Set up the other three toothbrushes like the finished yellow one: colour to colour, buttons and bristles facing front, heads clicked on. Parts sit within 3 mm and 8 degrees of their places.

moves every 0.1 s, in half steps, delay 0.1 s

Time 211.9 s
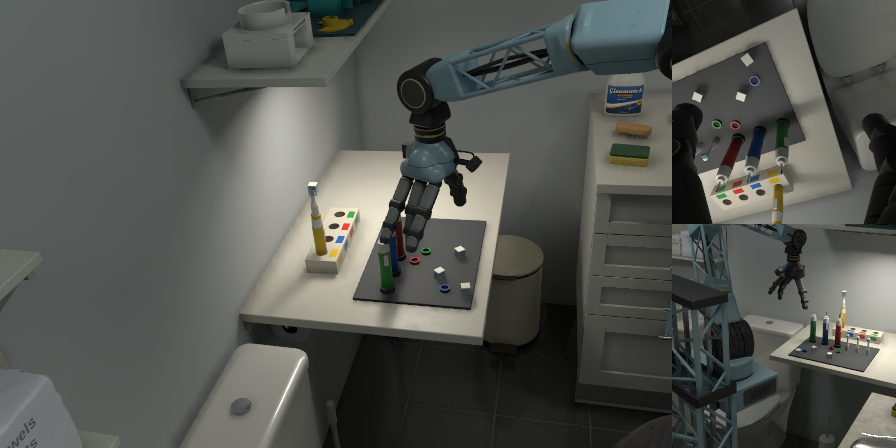C531 R532677539502600499432501427150t500412676i530625657m500586679r470625657e616572470

R489510509491566495500t500510499m500489499e456534496
R487508510489568496500t500509499m500489499e462530500
R490508510489568499500t500507500m500490500e468526502
R492508509489568499500t500506500m500490500e474522503
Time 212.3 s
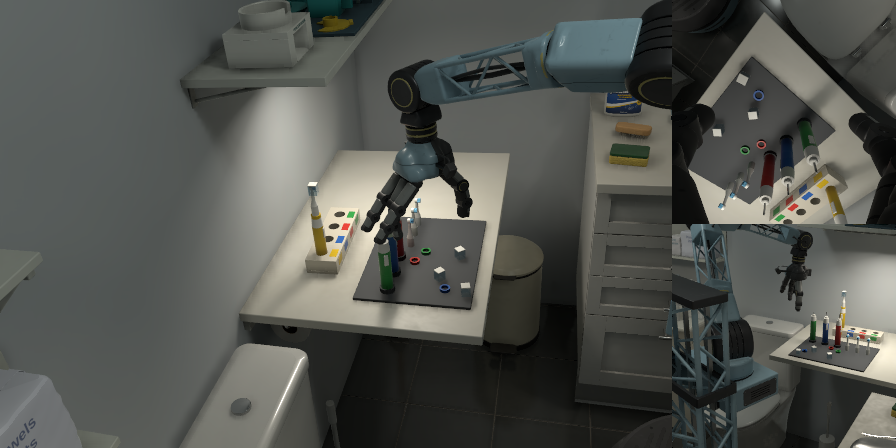C531 R529679541503600491406500467125t500423676i530625657m500572678r470625657e607579469

R492506509488566501500t500506500m500489500e480518503
R492506506488566501500t500507500m500488500e484514500
R493506508490568503500t500508500m500488500e489512496
R493508508490568503500t500508499m500488500e494510492
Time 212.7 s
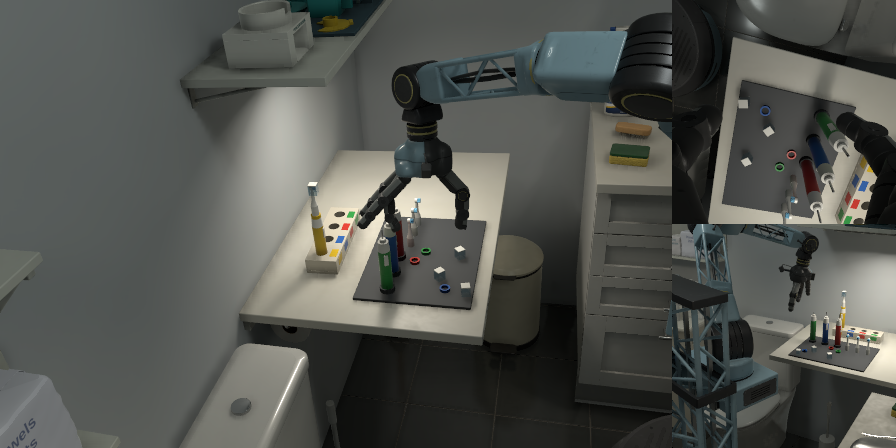C531 R527681542496598483401499515106t500430676i530625657m500559678r470625657e602584469

R495508507489568506500t500509500m500488500e499510488
R495506507491568507500t500509500m500488500e504508482
R495504507492566509500t500509500m500488500e506508475
R495506504493566508500t500509500m500488500e508510468
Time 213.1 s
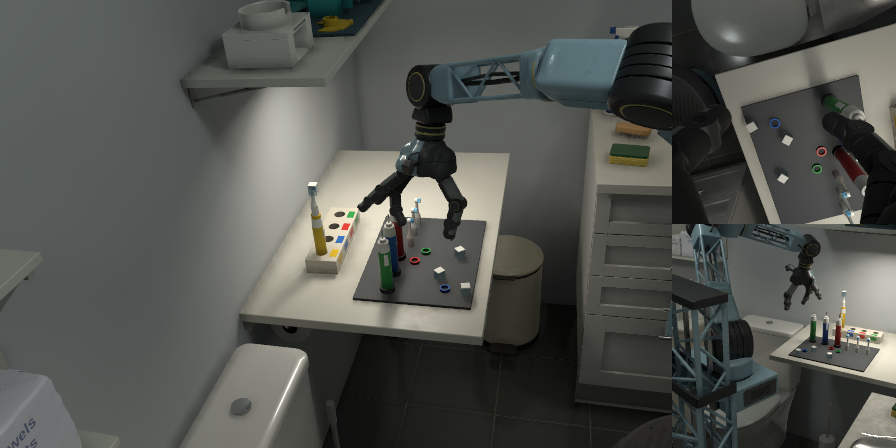C531 R525682544483597481421498561083t500439676i530625657m500545678r470625657e601586466

R492508503495568509500t500510500m500488500
R492506503496568511500t500509500m500495500e511518453
R494506502496568511500t500510500m500495500e511526446
R494508502497566510500t500511500m500496500
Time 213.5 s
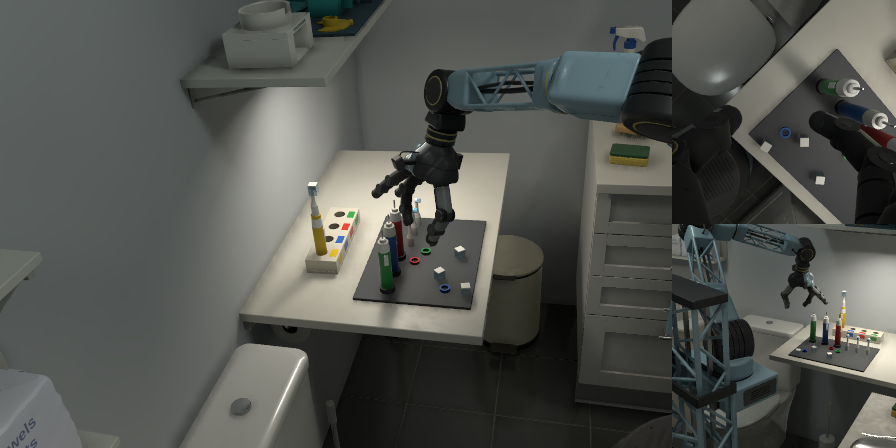C531 R524683545469595489460497591062t500449676i530625657m500534678r470625657e603588459

R492508503499566511500t500512500e512538437
R492506503501568512500t500512500e510550429
R490508500501568512500t500501500m500498500e507560425
R488508501503568510500t500509498i500496503m500484496r500496503e506570427
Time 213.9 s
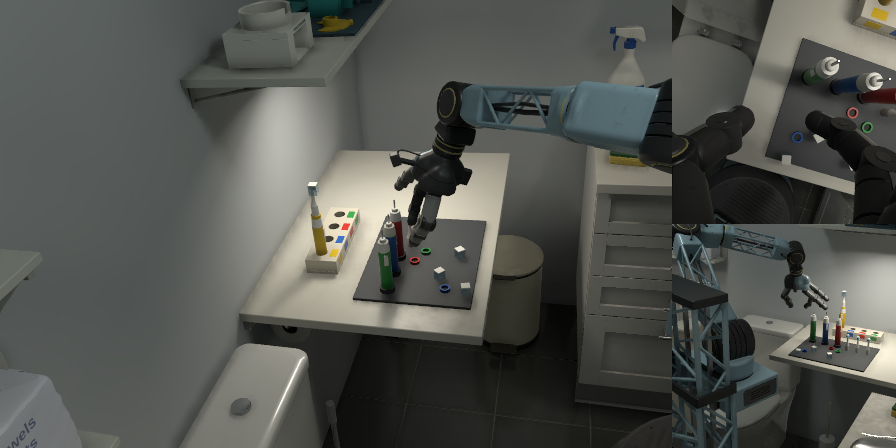C531 R522685546461592506508497600046t500461676i530625657m500531678r470625657e605596446

R488510504506566511500t500502500i500500501m500501500r500500501e503580429
R487510503507564509500t500505500m500503501e498590433
R487508503506562508500t500503501m500508502e493592442
R487510506505556506500t500503500e488592453
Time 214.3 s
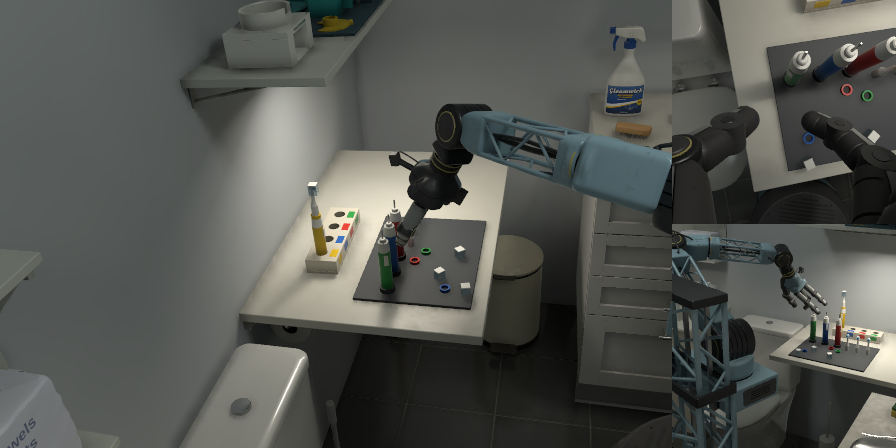C531 R519687547463589527553496585040t500465676i530624658m500529678r470624658e606612432

R487510506505542506500
R489510506505528503500
R494504505501514502500
R498502504500506500500
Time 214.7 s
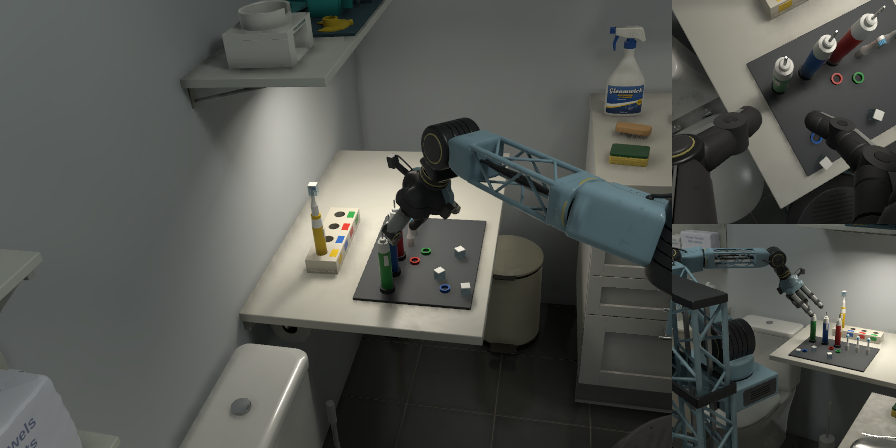C531 R517688548469586540575496567040t500467676i530624657m500530678r470624657e603627425

hold
hold
R487510513496498498500
R475522527492500493500
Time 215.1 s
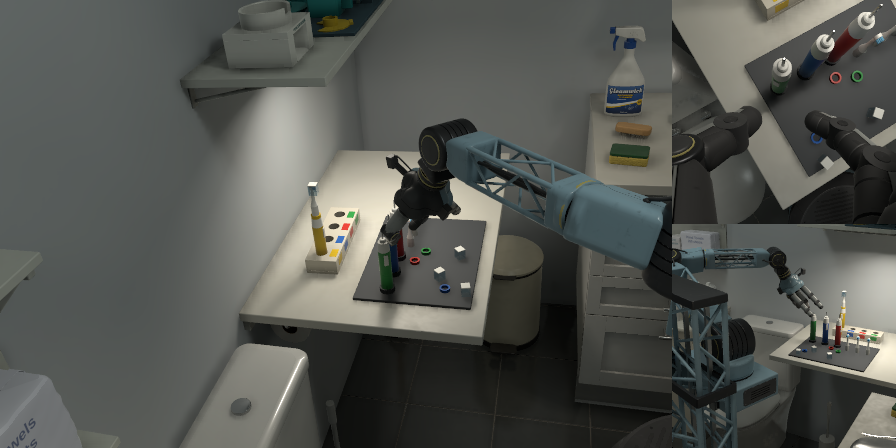C531 R517689548470587540575496566040t500467676i530624657m500530678r470624657e602629425

R462534543484502487500e433496573
R456540548477502480500e419496597
R457540549477502480500
R465540543480500485500
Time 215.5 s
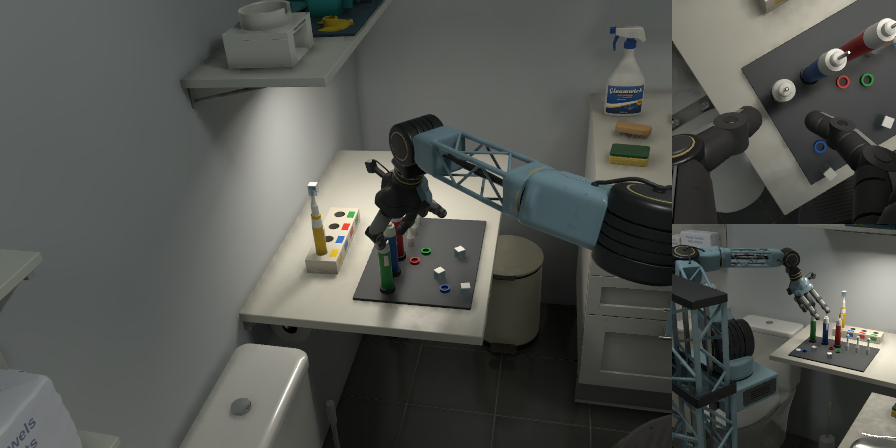C531 R509696557480594529576496565040t500467676i530624657m500530678r470624657e590628439

R479538525488500491500
R490536510495500497500m500499500
R498524501t500504500m500496500
R500510500t500507500m500492500e498510497
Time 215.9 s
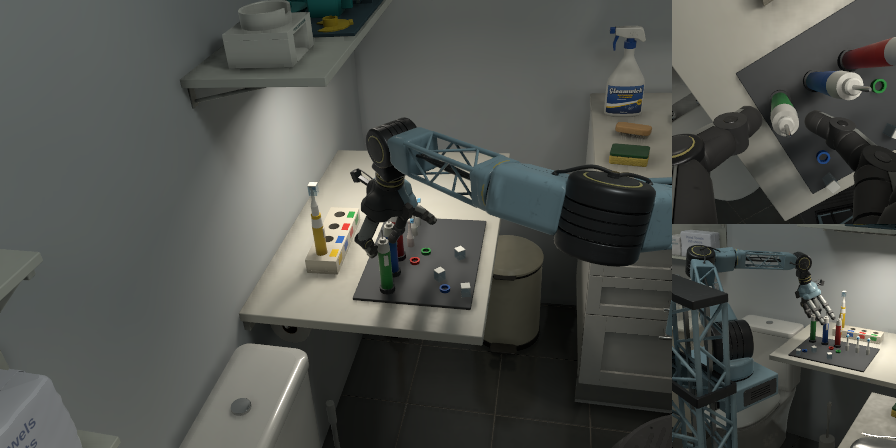C531 R505704561486596523576495565039t500467676i530624657m500530678r470624657e581629452

Rt500510500m500490500
R500500500t500506500m500495500
Rt500505500m500495500
Rt500501500m500498499
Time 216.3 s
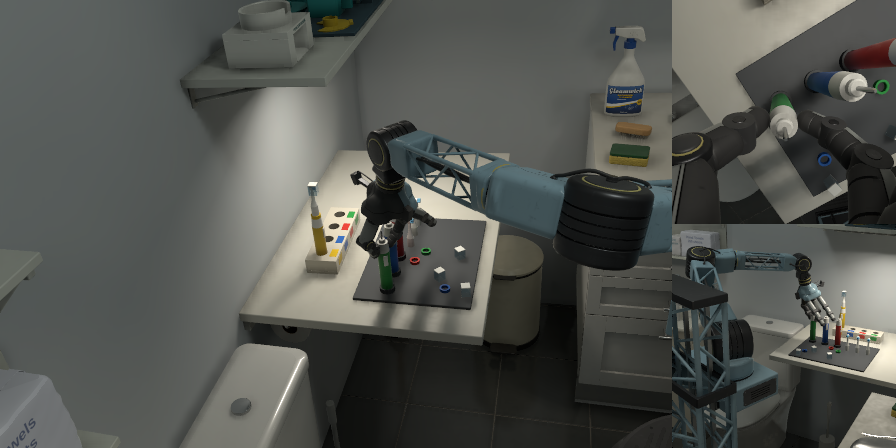C531 R505705561486596523576496565024t500475676i530624657m500522678r470624657e581630451

Rt500505498i500498502m500491497r500498502
Rt500509497i500493506m500484494r500493506
Rt500511496m500481493
Ri500492506r500492506
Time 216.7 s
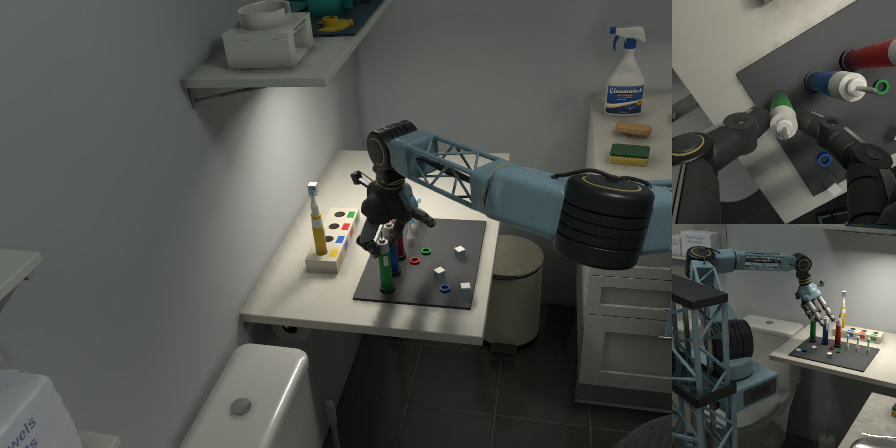C531 R505705561486596523576496565021t500476676i530621660m500520678r470621660e581630451

Rt500512496i500492506r500492506
Ri500492506r500492506
Ri500492505r500492505
Ri500492505r500492505
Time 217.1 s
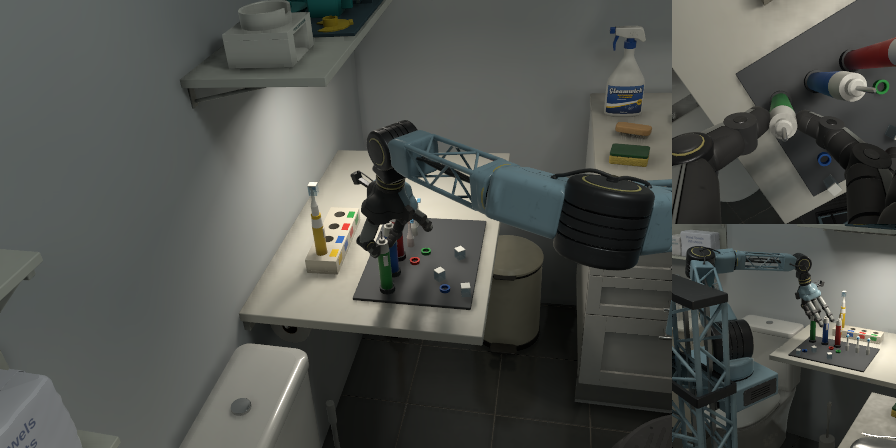C531 R505705561486596523576496565021t500476676i530612667m500520678r470612667e581630451

Ri500492505r500492505
R500486500i500492505r500492505
R500464503i500492505r500492505
R493442513e499476518
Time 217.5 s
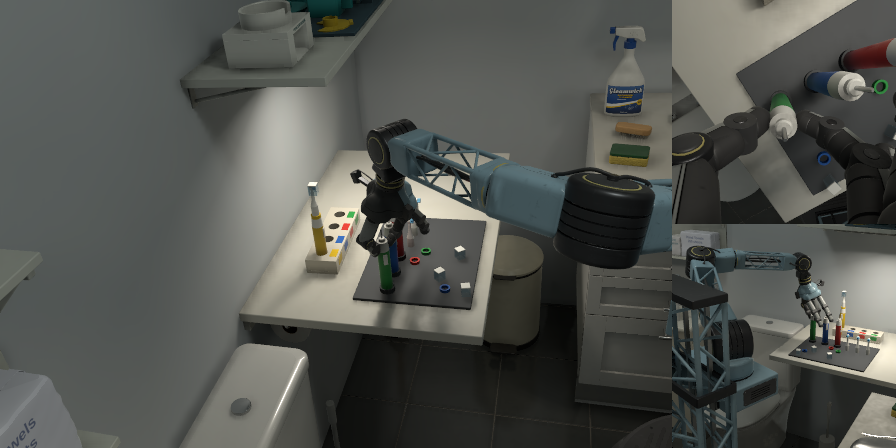C531 R505703561486596523576496565021t500476676i530602673m500520678r470602673e581630451

R482430529e490476536
R471436551e478480556
R469448573i500500499r500500499e468484576
R469468593500490500500e465484591
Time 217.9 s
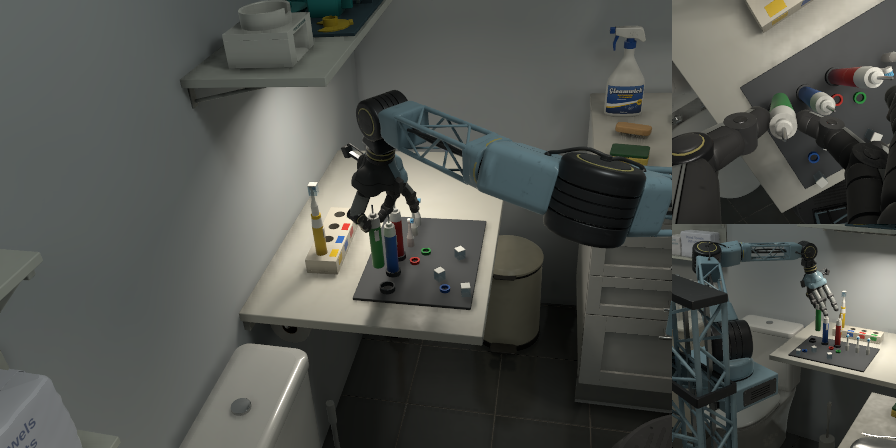C531 R500690568486596523576495565021t500476676i530598676m500520678r470598676e579625458

R471484605498476501500e467482603
R470494610498462501500i500497501r500497501e470480610
R470502610500450503500e474480615
R469508606501444502500e480482617
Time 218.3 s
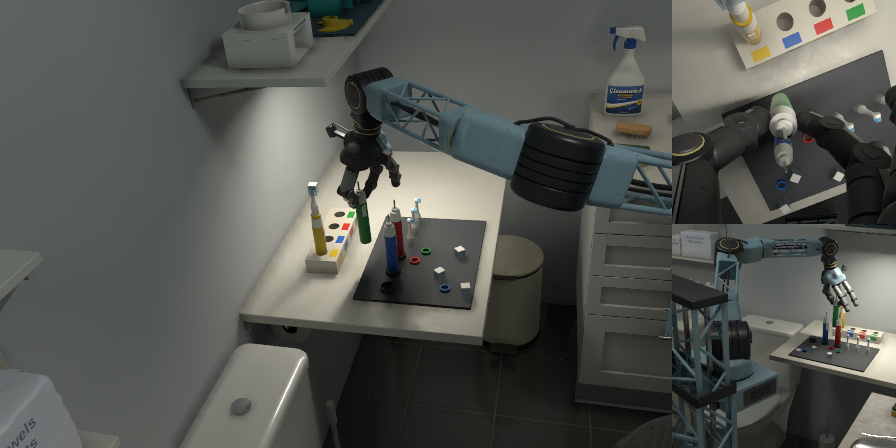C531 R494687590483597519561495579021t500476676i530597675m500520678r470597675e572622479

R471508599501442502500e485488619
R473508595500442503500e489496621
R473508595500442503500e491502627
R472508594500442503500e490520630
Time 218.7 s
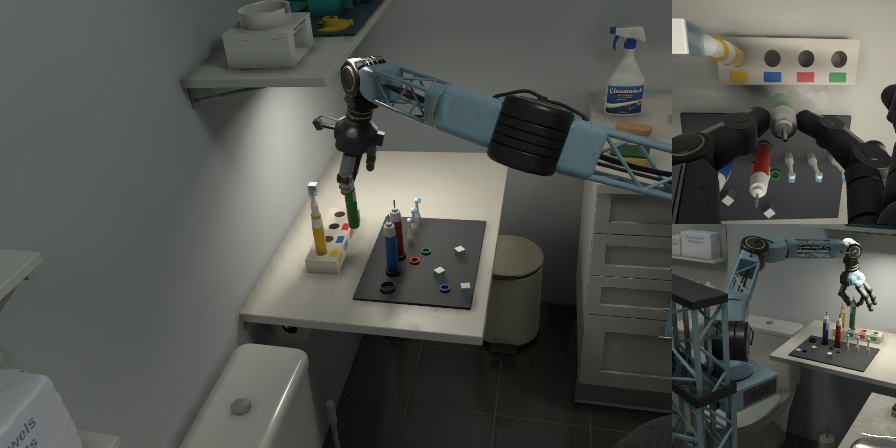C531 R487689610477597510524496597021t500476676i530595676m500520678r470595676e568620504

R472508591501446502500e495528629
R471510586500450503500e503534633
R472510584500456503500e510538635
R474514577500464503500
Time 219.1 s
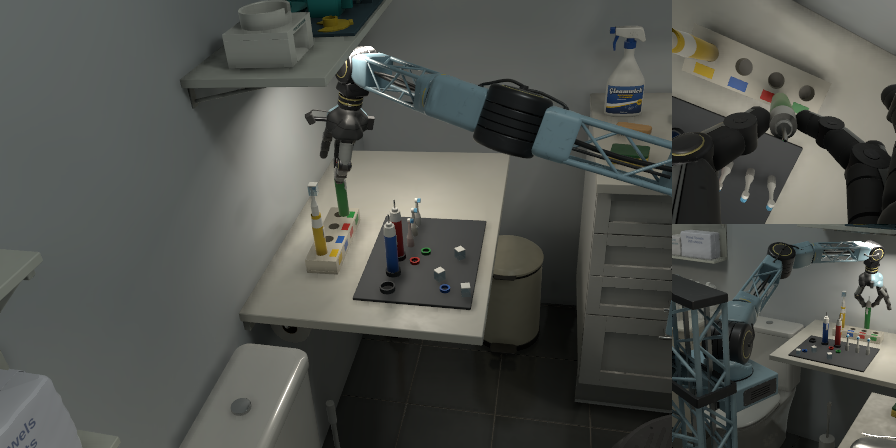C531 R481690628475597501487496599021t500476676i530595676m500520678r470595676e567625532

R478518556500480503500
R486518534500492503500
R493512513
hold
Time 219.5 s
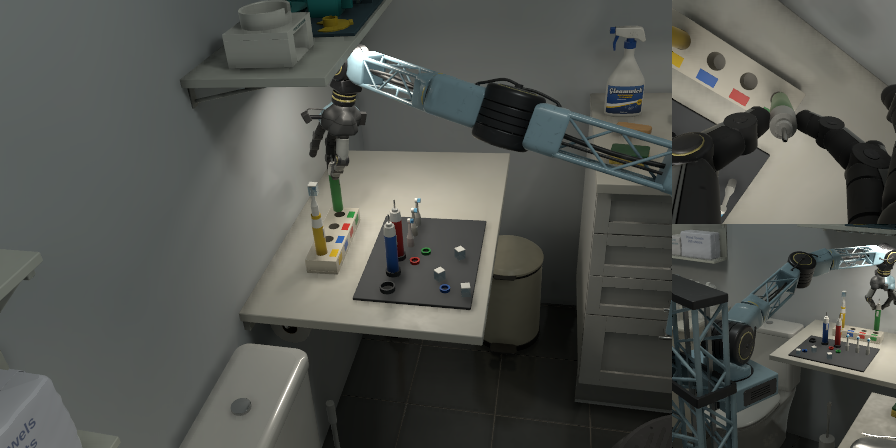C531 R478694639474597497474496597021t500476676i530595676m500520678r470595676e570633553

hold
R499498498
hold
R500500500
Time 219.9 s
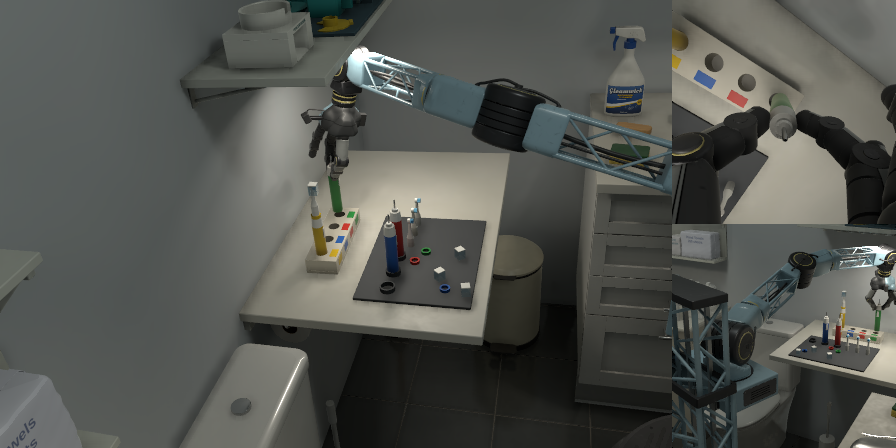C531 R477694639474596497474496597021t500476676i530595676m500520678r470595676e570633553

R504498499499502498500
R506500498
R506504498
R502508499
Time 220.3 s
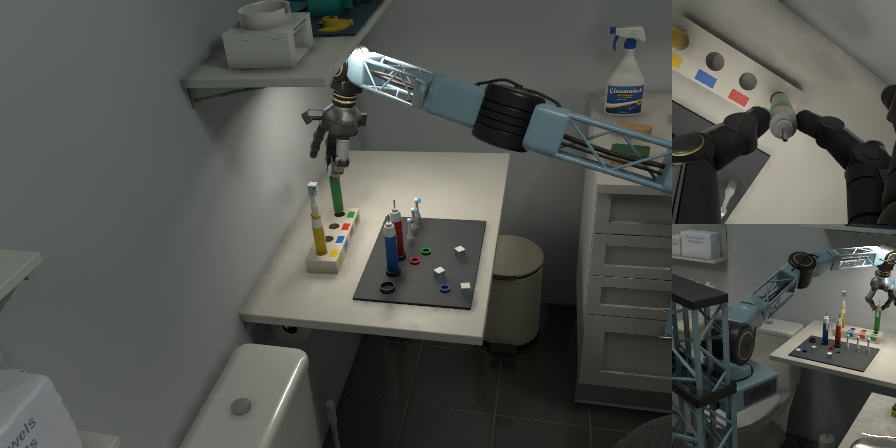C531 R478694639474597497475496597021t500476676i530595676m500520678r470595676e570633553

R500510500
R500512500
R502512499
R502512499
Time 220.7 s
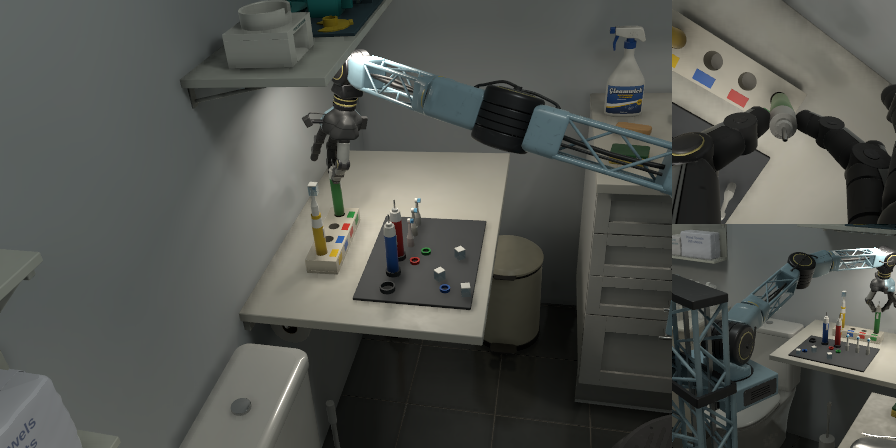C531 R478697639474597497475496597021t500476676i530595676m500520678r470595676e570634552

R500510500
R500510500
R500510500
R500512500
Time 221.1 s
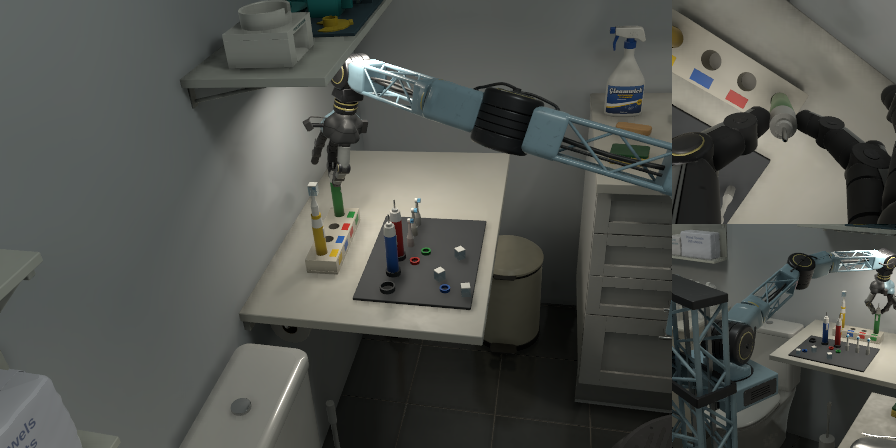C531 R478699639474597497475496597021t500476676i530595676m500520678r470595676e569634552

R500510500
R500510500
R502510499
R503512500
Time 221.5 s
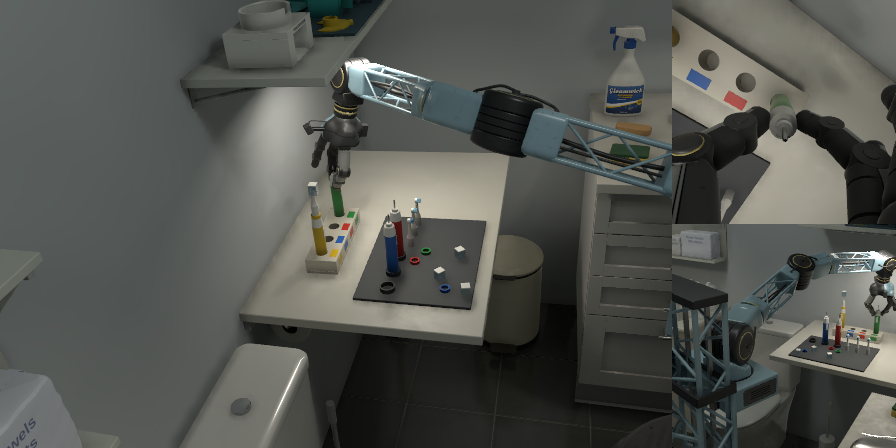C531 R478702639474597497475496597021t500476676i530595676m500520678r470595676e569635551

R501512502
R501512502
R500512500
R500510500e496510498
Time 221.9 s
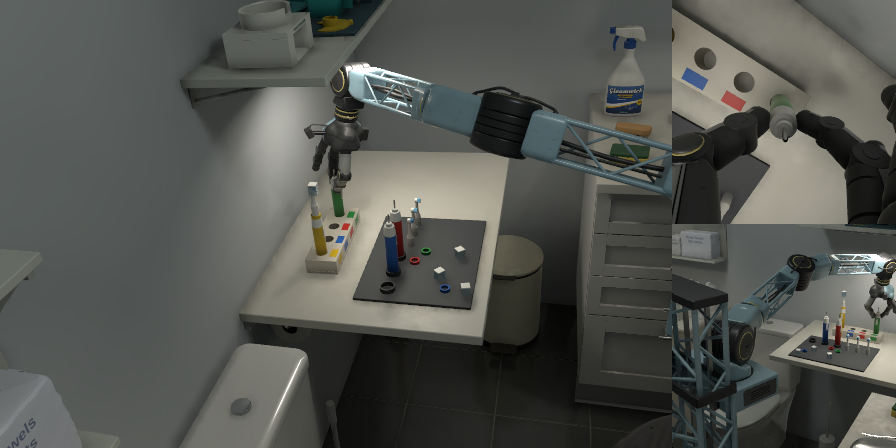C531 R478704639474597497475496597021t500476676i530595676m500520678r470595676e569636551

R500506500e494512502
R500498500e501498502
Re502492503
hold
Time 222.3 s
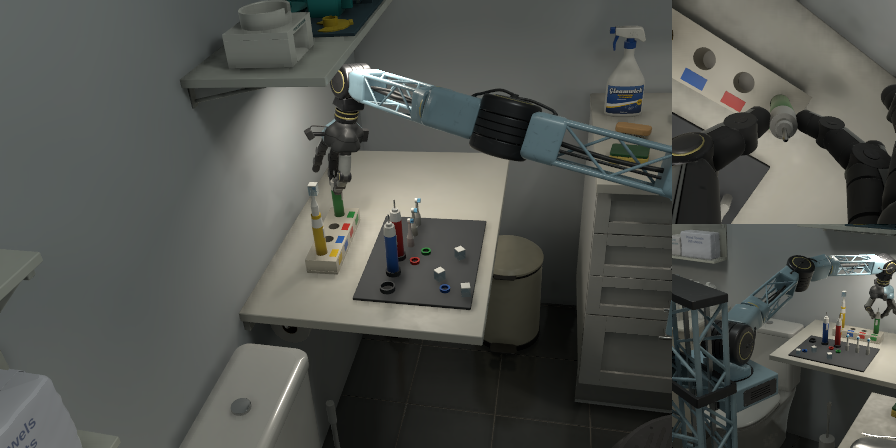C531 R478705639474597497475496597020t500476676i530595676m500520678r470595676e568637551

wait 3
R500500500t500508497m500489496
Rt500502499m500497499
Rt500499500m500501500
hold
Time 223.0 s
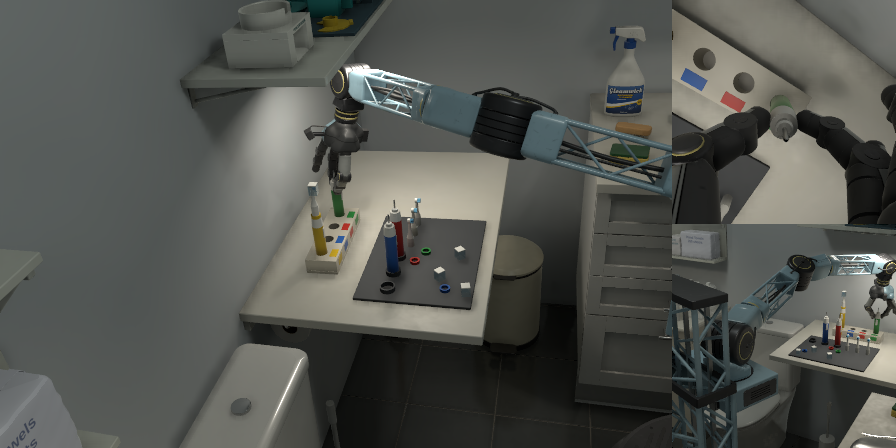C531 R478705639474597497475496597021t500476676i530595676m500521678r470595676e568636551

Rt500499500
Rt500499500m500501500
Rt500496500m500503500
Rt500495500m500504500
Rt500496500i500502499r500502499
Rt500499500i500515492m500503500r500515492
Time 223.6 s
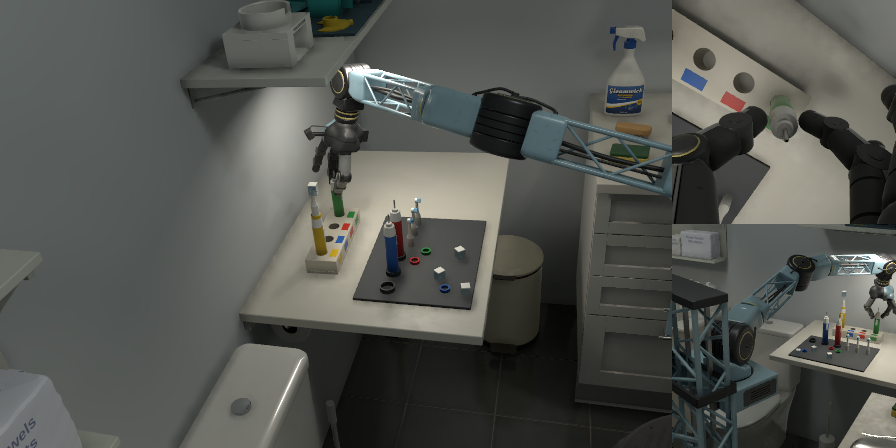C531 R478705639474597497475496597030t500471676i530595676m500525678r470595676e568636551

Ri500517491r500517491
Ri500517490r500517490
Ri500515489r500516489
Ri500513490r500513490
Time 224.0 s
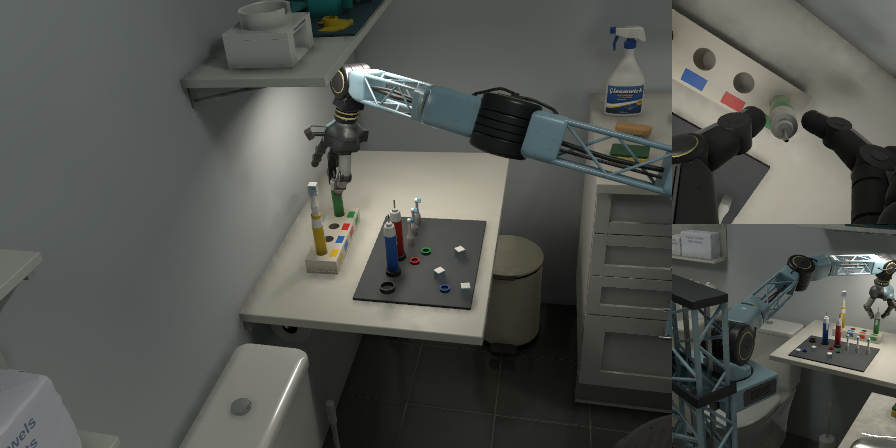C531 R478705639474597497475496597033t500471676i530612667m500527678r470612667e568636551

Ri500510492r500510492
R508500501t500498500i500506495m500502500
R529500508t500497500m500503500
R546498510m500503500
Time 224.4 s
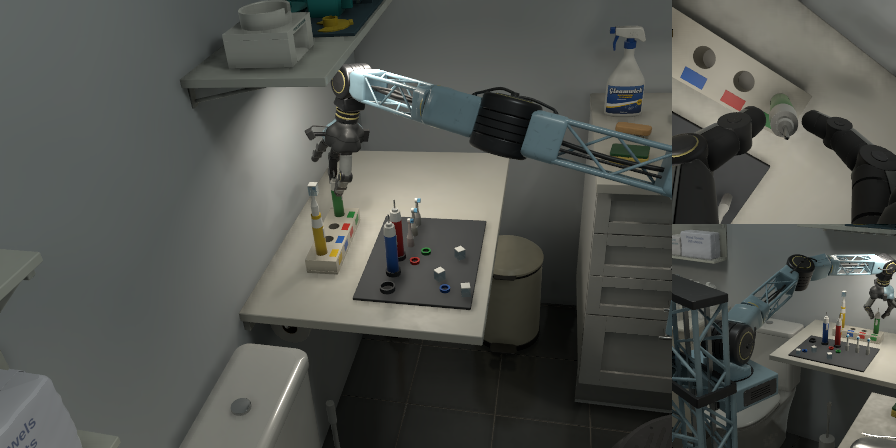C531 R479705639474597497475496597034t500470676i530623658m500528678r470623658e568636551

R551494500498500501500r500501499
R550490483498498501500
R556484458498494504500t500499500e499448432
R567476440498488507500e506434414
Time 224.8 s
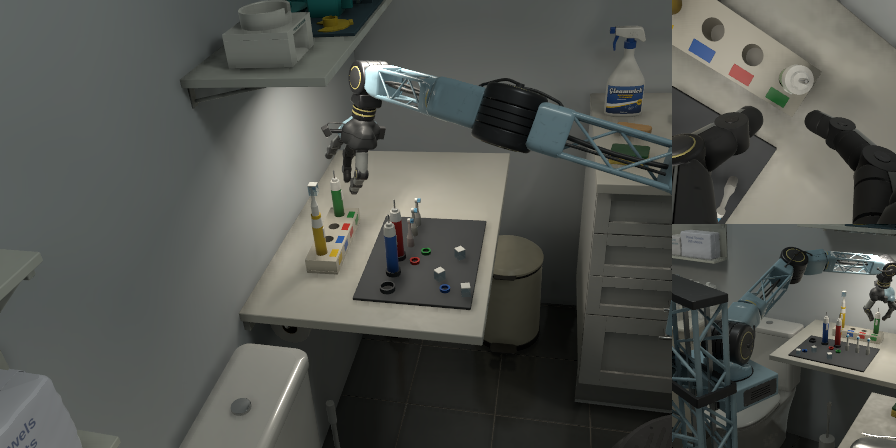C531 R490704638473596496474497597039t500468676i530624657m500530678r470624657e569629544

R575470421496484511500e515420406
R579470412496482514500e527412412
R578468408496482514500e536412420
R577468406494480512500e542416431
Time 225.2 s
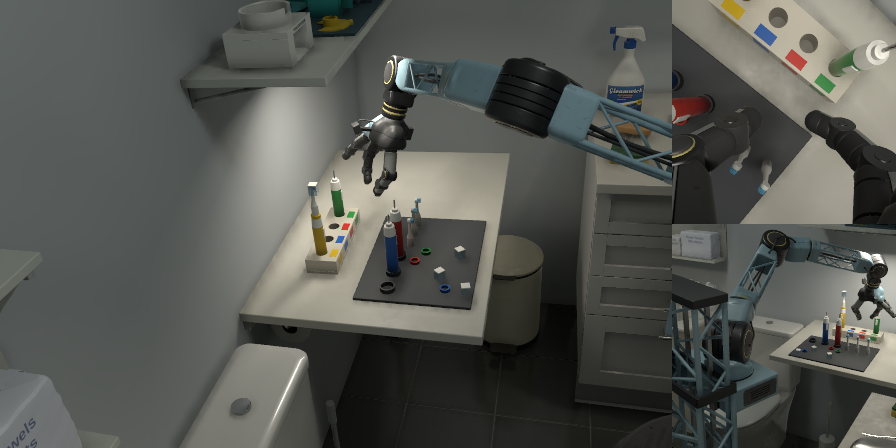C531 R505698621464593491464495593039t500467676i530624657m500530678r470625657e572613525

R570470404491480512500e546420438
R562472405491482512500e548426444
R552476405493486508500e548436444
R543478410495488507500e545446447
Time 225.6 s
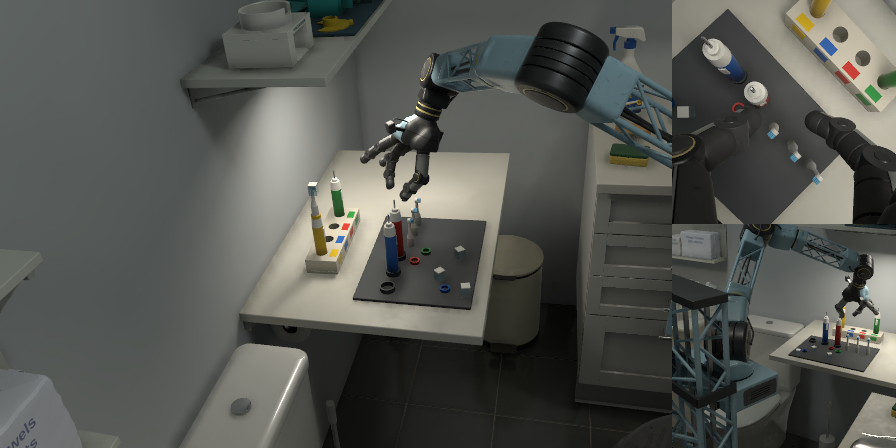C531 R519692601456588482453495588039t500467676i530624657m500530678r470625657e581596511

R529484426495492504500e535462457
R519490450e524476469
R507496474
R503496490499498498500
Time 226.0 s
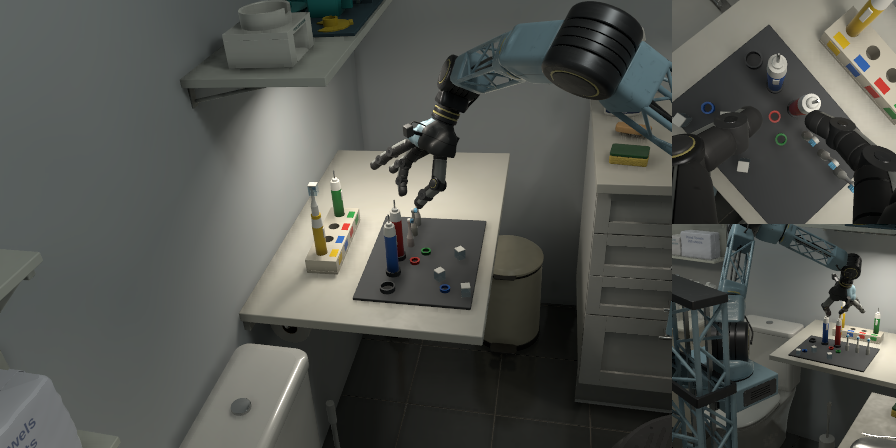C531 R525690587455586478450495586039t500467676i530624657m500530678r470625657e589587501

hold
hold
R489500486502490496500
R475502471505480491500
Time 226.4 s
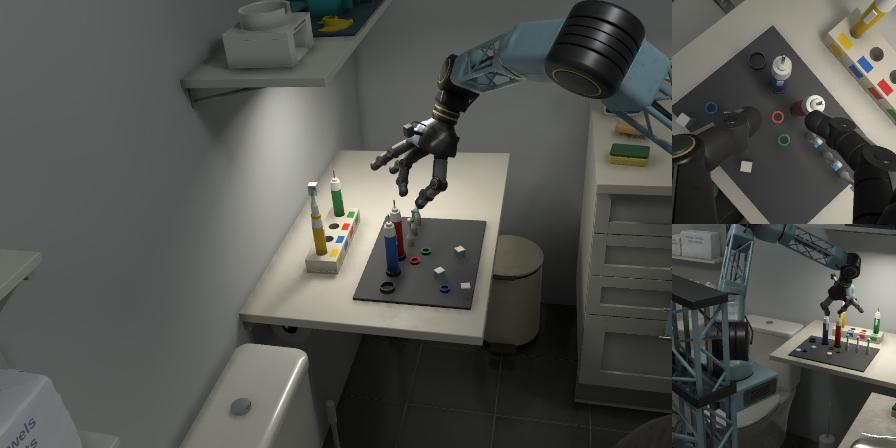C531 R525689587456587477449496586039t500467676i530624657m500530678r470625657e590586501

R460512468513464484500e474534483
R453522476519450480500e459552487
R447534481524442479500e454560488
R448538482525442480500e459558487
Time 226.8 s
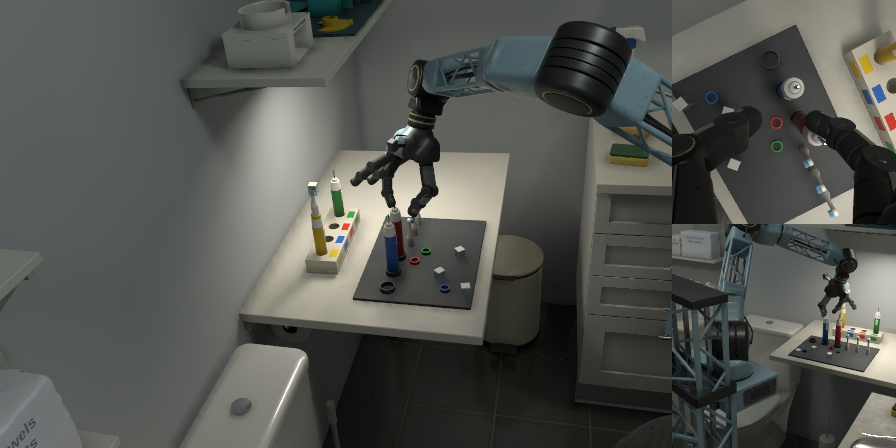C531 R517693581473593477426495567039t500467676i530624657m500530678r470625657e585592498

R460540481523452484500e468550479
R472542484518464491500e479540476
R487540490512480496500
R496532495t500502500m500498500
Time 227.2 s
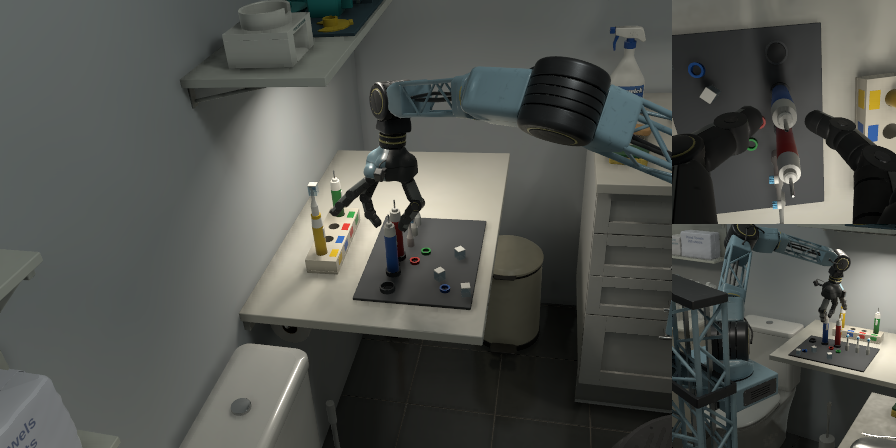C531 R509701577489598485408496539039t500467676i530624657m500530678r470625657e578603495

R500520500500500500500t500505500m500494500
Rt500509500m500491500
Rt500511500m500494500
Rt500505500m500494500
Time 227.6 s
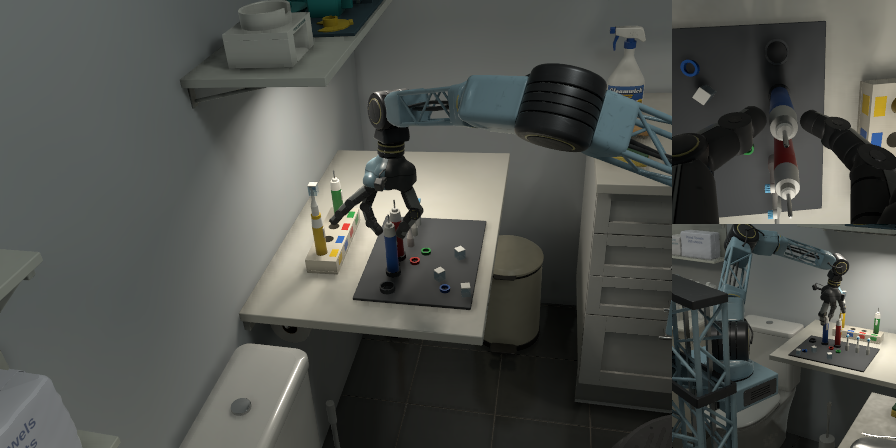C531 R509705577490598486408496538028t500473676i530624657m500524678r470625657e577605494

Rt500505500m500495500
Rt500502499i500499501m500492498r500499501
Rt500507497i500495504m500486495r500493506
Rt500511495i500493506m500481492
Ri500492506m500483493r500492506
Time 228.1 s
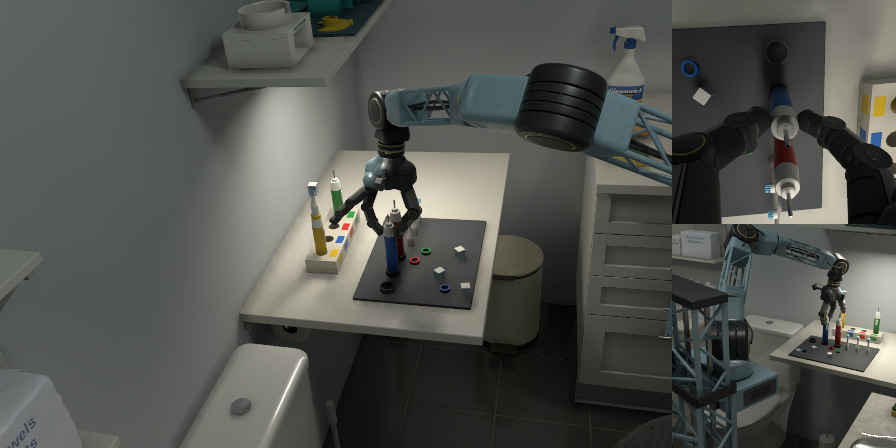C531 R509705577489598486408496538022t500476676i530623658m500521679r470623658e577605494

Rt500512496i500492506m500482493r500492506
Ri500492506r500492506
Ri500492505r500492505
R500496500i500492505r500492505
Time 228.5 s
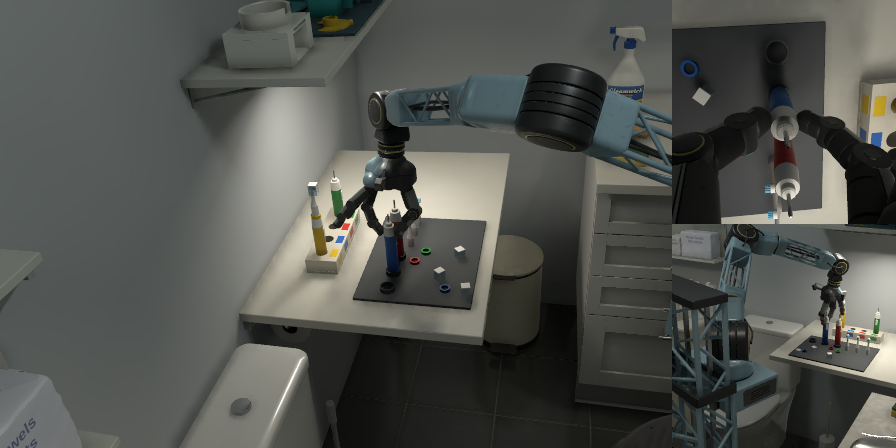C531 R509705577489598486408496538021t500476675i530614665m500521678r470613666e577605494

R501480502i500492505r500492505
R499464506500502500500i500492505r500492505
R493464521500512500500i500492504r500492505
R481476538500524500500i500492504r500493504e489512521
